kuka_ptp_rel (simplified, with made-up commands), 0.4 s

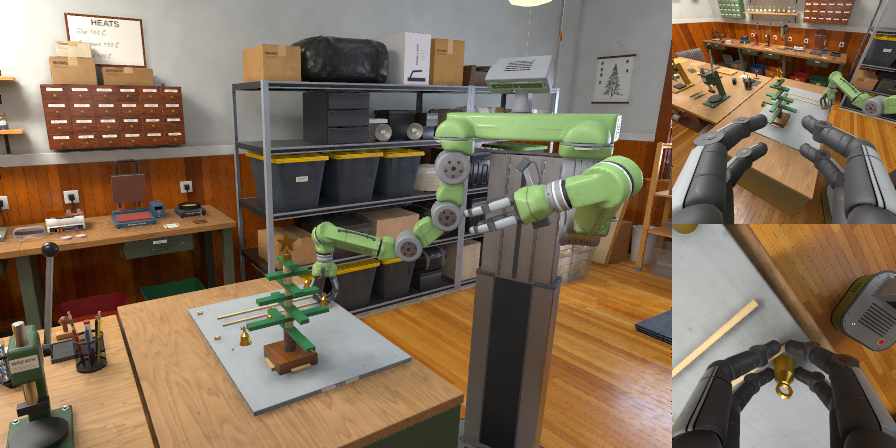R joints 61 4 30 68 46 -128 -138, 295 -586 36, 1 0 -100, -53 85 -1, 4, tips 18 -11 144, 18 9 143, -18 19 146, -18 -19 146. L joints 14 45 56 19 133 -145 83, 632 98 516, 2 -92 -39, -100 -3 0, 38, tips 18 27 147, 18 -27 147, -18 -27 147, -18 27 147. Torso joints 819. Base. Camera 1558 428 749, -77 -59 -25, -61 80 0

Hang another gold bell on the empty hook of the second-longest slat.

R: PTP_REL {A1 -1.14, A2 -2.54, A3 8.88, A4 0.06, A5 7.57, A6 -11.29, A7 9.60}
R: GRIP(3.2)
L: GRIP(37.7)
